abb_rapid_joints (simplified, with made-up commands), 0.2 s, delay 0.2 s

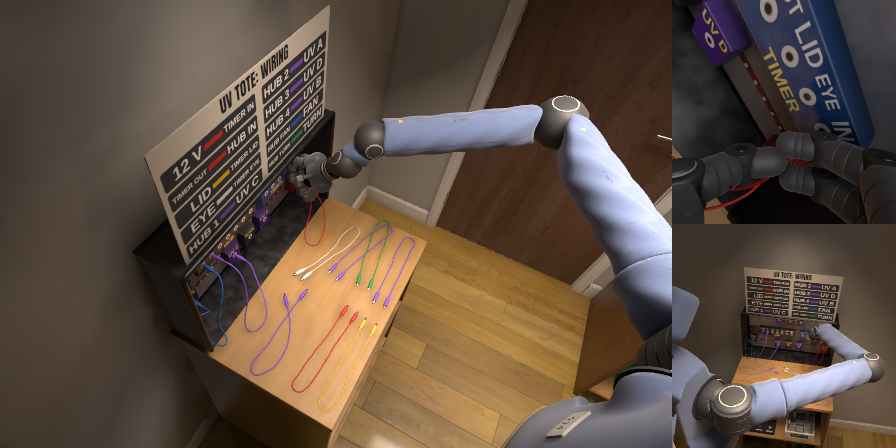R joints 90 43 -102 94 -43 -29 145, 1013 -231 162, 67 9 -73, 73 -27 63, 0, tips 0 -9 159, 15 3 159, -15 7 160. Torso joints 782. Base. Camera 311 341 1132, 41 -45 -79, -68 -73 7
MoveAbsJ [89.8,43.1,-101.9,93.8,-43.3,-28.7,144.6], v10, fine, tool0;
g_MoveTo 0.0;
Set_thumb [0.0,-9.5,158.6];
Set_index [15.2,3.0,159.1];
Set_middle [-15.2,6.9,160.0];
Set_torso [782.0];
Set_base [0.0,0.0,0.0];

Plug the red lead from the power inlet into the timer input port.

MoveAbsJ [90.1,42.6,-101.4,93.5,-44.3,-28.5,145.1], v50, fine, tool0;
Set_thumb [0.0,-5.7,156.3];
Set_index [15.2,2.1,158.7];
Set_middle [-15.2,4.4,158.6];
